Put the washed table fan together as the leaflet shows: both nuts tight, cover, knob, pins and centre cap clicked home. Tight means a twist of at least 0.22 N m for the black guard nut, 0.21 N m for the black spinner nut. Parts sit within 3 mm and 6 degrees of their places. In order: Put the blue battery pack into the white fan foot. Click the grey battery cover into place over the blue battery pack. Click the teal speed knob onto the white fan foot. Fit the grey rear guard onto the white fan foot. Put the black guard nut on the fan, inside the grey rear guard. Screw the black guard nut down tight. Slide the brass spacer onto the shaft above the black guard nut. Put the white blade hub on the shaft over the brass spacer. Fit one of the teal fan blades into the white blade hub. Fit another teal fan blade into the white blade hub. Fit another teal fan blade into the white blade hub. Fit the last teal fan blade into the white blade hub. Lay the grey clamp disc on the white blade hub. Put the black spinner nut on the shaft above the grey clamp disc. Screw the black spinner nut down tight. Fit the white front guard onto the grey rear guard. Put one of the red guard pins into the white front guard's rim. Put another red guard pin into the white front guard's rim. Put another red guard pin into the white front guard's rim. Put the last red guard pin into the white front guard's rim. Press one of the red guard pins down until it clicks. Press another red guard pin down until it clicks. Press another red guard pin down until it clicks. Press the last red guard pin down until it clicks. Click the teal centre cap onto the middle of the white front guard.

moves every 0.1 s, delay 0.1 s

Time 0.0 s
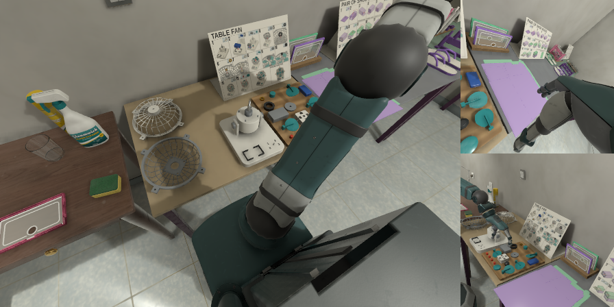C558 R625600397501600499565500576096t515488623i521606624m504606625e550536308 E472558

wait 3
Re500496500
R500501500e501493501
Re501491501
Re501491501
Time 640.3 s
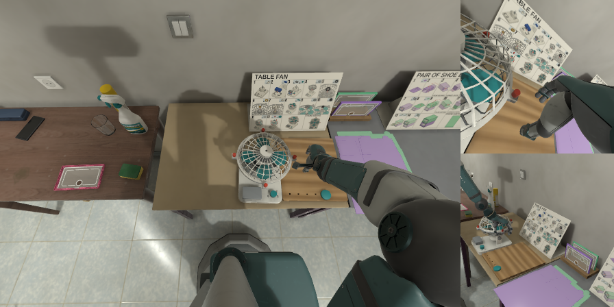C565 R581677320501600500538500592064t515508624i521589626m504586625e553550247 E590565

R542537470500510499500i500496500
R540538468500510499500t500504500i500499500
R538537467500509499500t500501500i500498500
R534533470499508499500t500504500i500498500m500498500
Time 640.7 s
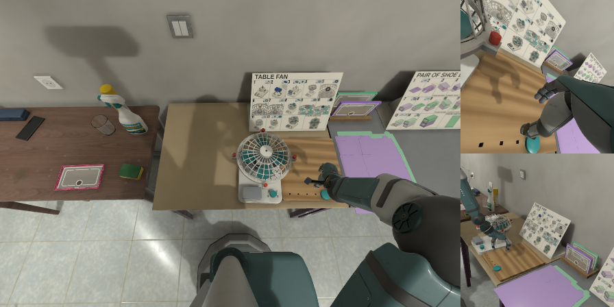C565 R598693308501600499551500586060t515510624i521586626m504585625e565559249 E590565

R529528473499507499500t500499500i500498500m500499500
R520520480500505499500
R512512487500503499500m500501500
R506505493
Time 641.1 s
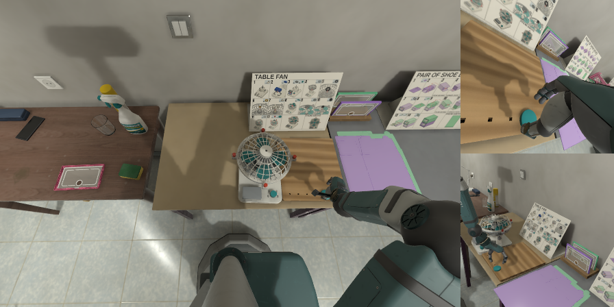C565 R608703299501600499559500581058t515510624i521584626m504584625e575567250 E590565

R503501497500501500500t500499500
hold
R500500500
hold
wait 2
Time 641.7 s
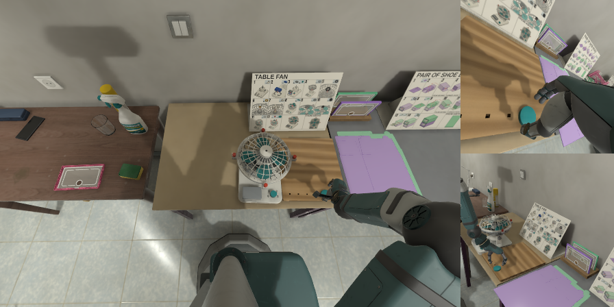C565 R609704297501600499559500580060t515510624i521584626m504584625e576568249 E590565

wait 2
R502503499
R504506498500501500500
R505512498
R504516498
R503515499
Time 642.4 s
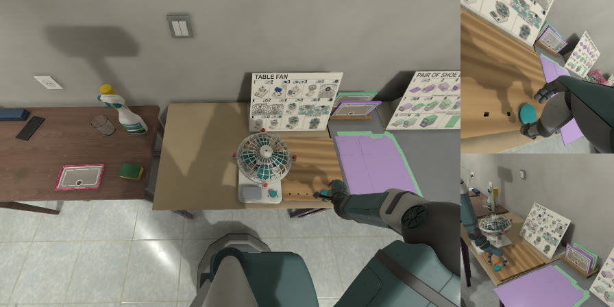C565 R610707297501600499560500580060t515510624i521584626m504584625e578571250 E590565

R501510499
R500505500
hold
hold
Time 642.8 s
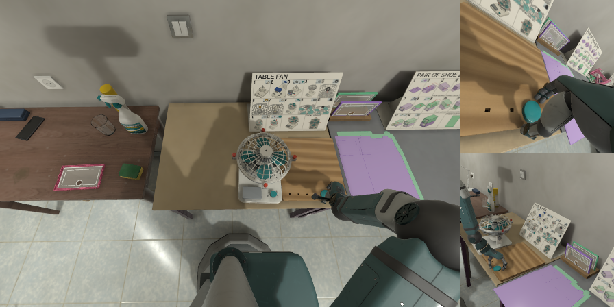C565 R611712297502600499560500580059t515510624i521584626m504584625e579575251 E590565

Ri501501500
Rt500505500i501496500m500495500
Ri500496500
Rm500495500
Rt500504500i500495500m500495500
Rt500504500i500495500m500495500
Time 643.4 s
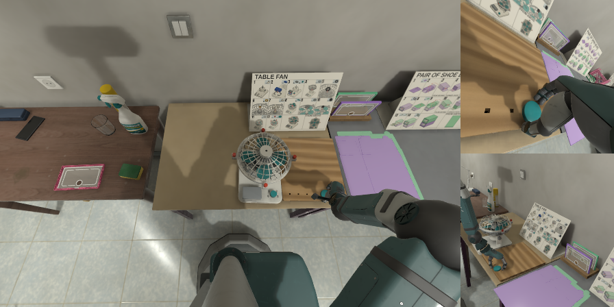C565 R611712297502600499560500580052t515514624i521581626m504580625e579575251 E590565

Rt500504500i500495500m500495500
Rt500504500i500494500m500495500
Rt500504500i500494500m500495500
Rt500504500i500494500m500498500
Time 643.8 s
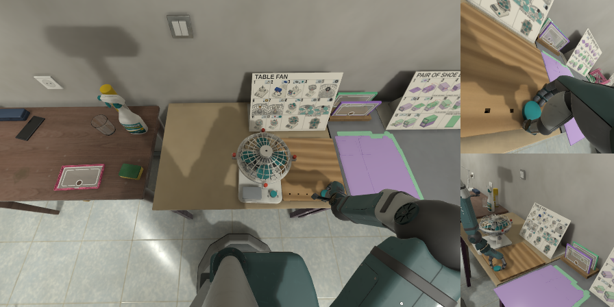C565 R611712297502600499560500580042t515518624i521576626m504574625e579575251 E590565

Rt500499500i500493500m500500499
Rt500503499i500497499m500498499
Rt500509498i500494498m500496499
R500501499t501515497i500492498m500495499
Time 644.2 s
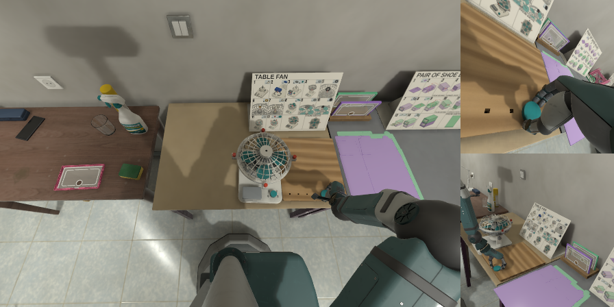C565 R611711297502600499560500580040t515517625i521573626m504573625e579575251 E590565

Rm500495499
Ri499491498
R500499500
R500498500
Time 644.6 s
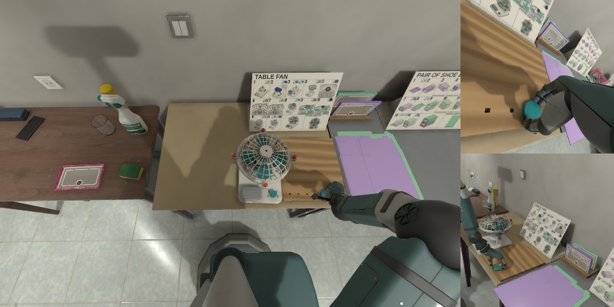C565 R611712297502600499560500580038t515520624i521573625m504572625e579575251 E590565

R500496499m500495499
R500494499
R500490500
R500486500
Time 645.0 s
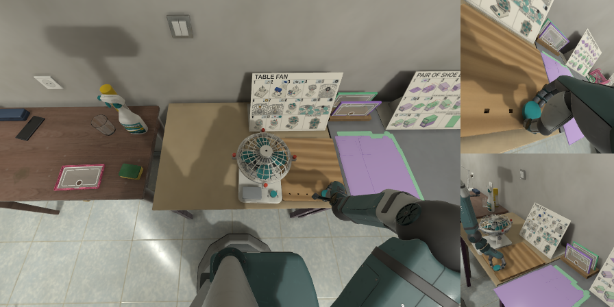C565 R611710297502600499560500580038t515520624i521572625m504572625e579574251 E590565

R501475500
R500463500
R500451500
R498444501
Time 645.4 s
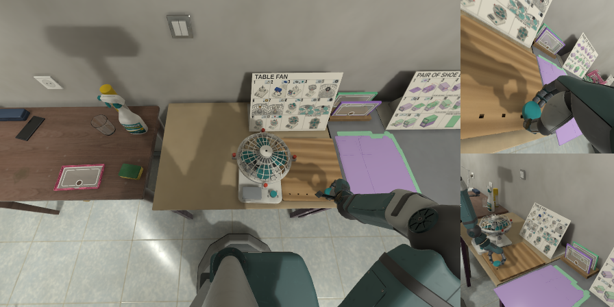C565 R611702297502600499560500580038t515520624i521572625m504572625e576565247 E590565

R493443506500498500500
R484447513499496500500
R472456522499493501500
R462468528499490501500
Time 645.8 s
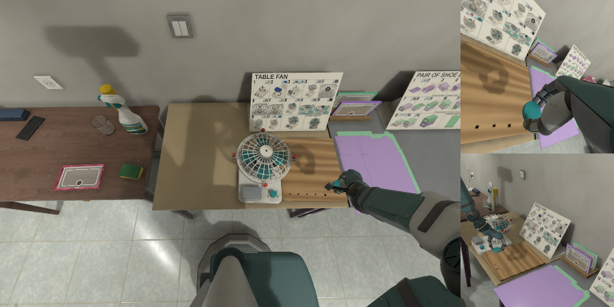C565 R608677300502600499558500582038t515520624i521572625m504572625e566549238 E590565

R454477531500488500500
R450482531500488500500
R447484530500488500500
R446484528500488500500
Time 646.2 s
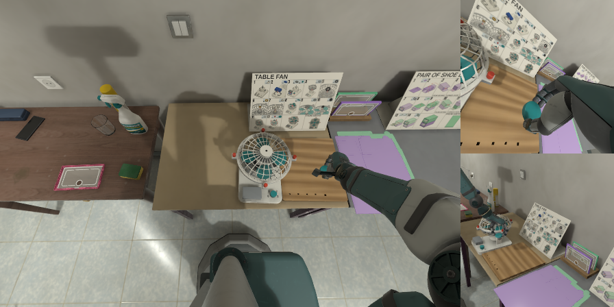C565 R590665311502600499544500590038t515520624i521572625m504572625e555543237 E590565

R444484525500488500500
R443484522500488501500
R442485519500488501500
R441485518501488500500
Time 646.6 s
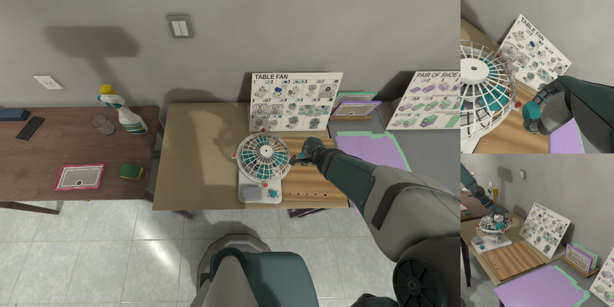C565 R568659322502600499527501596038t515520624i521572625m504572625e545540237 E590565

R443486514501488500500
R447488511500490501500
R455495508500492501500
R465503505500493500500
